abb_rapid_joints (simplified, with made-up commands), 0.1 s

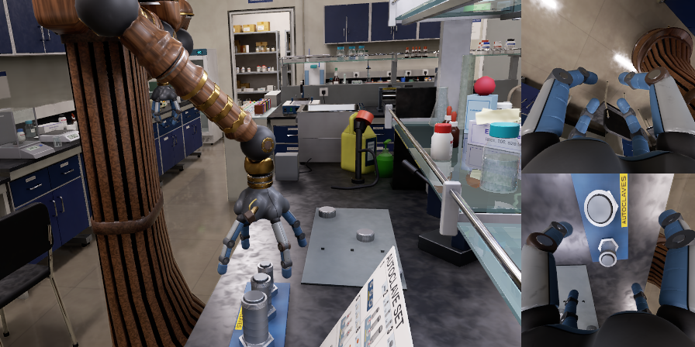R joints 94 101 -136 123 71 -46 -86, 349 -567 120, 1 0 -100, -48 88 -1, 167, tips 0 -93 183, 116 0 176, 0 94 183, -116 0 176. L joints -8 -57 96 132 67 -115 108, -56 635 284, 0 0 -100, 90 -43 0, 60, tips 0 40 179, 39 0 178, 0 -39 178, -39 0 178. Torso joints 516. Base. Camera 307 -1538 606, 4 96 -27, 100 -6 -4
T_ROB_R: MoveAbsJ [93.6,100.7,-135.7,123.1,70.9,-45.9,-85.8], v10, fine, tool0;
T_ROB_R: g_MoveTo 167.4;
T_ROB_R: Set_thumb [0.0,-93.4,182.8];
T_ROB_R: Set_index [116.2,0.2,176.5];
T_ROB_R: Set_middle [0.0,93.6,183.0];
T_ROB_R: Set_ring [-116.5,0.1,176.5];
T_ROB_L: MoveAbsJ [-7.9,-57.3,95.5,132.3,67.4,-115.2,107.7], v10, fine, tool0;
T_ROB_L: g_MoveTo 59.5;
T_ROB_L: Set_thumb [0.0,39.7,178.8];
T_ROB_L: Set_index [39.4,0.0,178.4];
T_ROB_L: Set_middle [0.0,-39.4,178.4];
T_ROB_L: Set_ring [-39.3,0.0,178.5];
Set_torso [515.9];
Set_base [0.0,0.0,0.0];

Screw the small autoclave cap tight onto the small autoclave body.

T_ROB_R: g_MoveTo 195.1;
T_ROB_R: Set_thumb [0.0,-109.6,178.8];
T_ROB_R: Set_index [110.0,0.2,179.2];
T_ROB_R: Set_middle [0.0,110.1,179.0];
T_ROB_R: Set_ring [-110.1,0.1,179.0];
T_ROB_L: g_MoveTo 59.4;
T_ROB_L: Set_thumb [0.0,39.5,178.4];
T_ROB_L: Set_index [39.8,0.0,178.6];
T_ROB_L: Set_middle [0.0,-39.8,178.6];
T_ROB_L: Set_ring [-39.7,0.0,178.6];
